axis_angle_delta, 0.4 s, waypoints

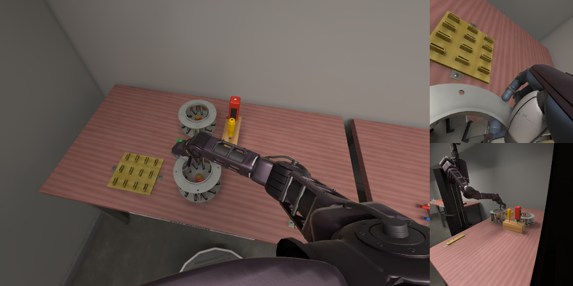R 508 19 118, -1 0 -100, 73 68 0, 19, tips 14 17 91, 14 59 92, 6 38 52, -8 36 47, -19 35 43. Base. Head -14 56. Camera 121 -17 798, 54 -13 -83, -23 -97 0

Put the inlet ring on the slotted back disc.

position: -0.1 -0.1 -0.2; rotation: -0.04 -0.05 -1.00 0.4; gripper: 0.4; thumb: 0.1 1.3 -0.6; index: 0.2 -1.4 -0.5; middle: 0.0 0.0 0.0; ring: 0.0 0.0 0.0; little: 0.0 0.0 0.0
base: 0.0 0.0 0.0
